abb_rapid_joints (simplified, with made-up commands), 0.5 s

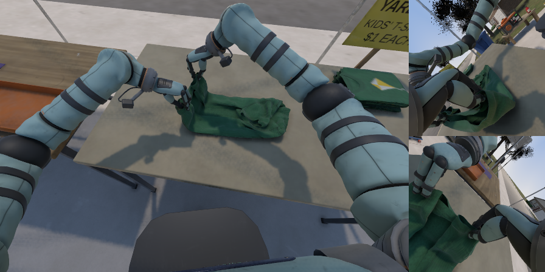R joints 78 34 -42 74 105 -83 1, 615 -28 121, 1 4 -100, 36 93 4, 0, tips 13 32 105, 18 43 106, 2 44 107. L joints 63 41 -40 94 127 -75 -28, 496 13 106, -5 -38 -93, 11 92 -38, 0, tips 13 -32 104, 18 -43 106, 3 -37 105. Torso joints 180. Base. Head -6 49. Camera 176 -7 479, 49 -6 -87, -10 -100 2
T_ROB_R: MoveAbsJ [78.4,34.1,-42.2,74.2,105.1,-83.5,1.3], v10, fine, tool0;
T_ROB_R: g_MoveTo 0.0;
T_ROB_R: Set_thumb [12.6,31.8,105.0];
T_ROB_R: Set_index [17.8,43.3,105.8];
T_ROB_R: Set_middle [2.4,44.0,107.2];
T_ROB_L: MoveAbsJ [62.8,41.2,-39.6,94.3,127.3,-74.6,-28.1], v10, fine, tool0;
T_ROB_L: g_MoveTo 0.0;
T_ROB_L: Set_thumb [13.4,-32.2,104.0];
T_ROB_L: Set_index [18.3,-43.1,105.8];
T_ROB_L: Set_middle [3.3,-36.7,104.9];
Set_torso [180.1];
Set_base [0.0,0.0,0.0];
Set_head [-5.6,48.6];

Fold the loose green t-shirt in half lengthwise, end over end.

T_ROB_R: MoveAbsJ [76.4,40.5,-38.8,79.5,110.5,-85.4,0.8], v100, fine, tool0;
T_ROB_R: Set_thumb [18.7,70.5,81.1];
T_ROB_R: Set_index [15.1,17.2,90.7];
T_ROB_R: Set_middle [5.0,26.7,97.0];
T_ROB_L: MoveAbsJ [69.2,38.7,-42.4,95.4,124.1,-73.0,-20.3], v100, fine, tool0;
T_ROB_L: Set_thumb [17.7,-66.6,83.3];
T_ROB_L: Set_index [14.2,-15.3,88.5];
T_ROB_L: Set_middle [5.2,-24.9,97.2];
Set_base [-0.1,0.0,0.0];
Set_head [-5.7,48.6];
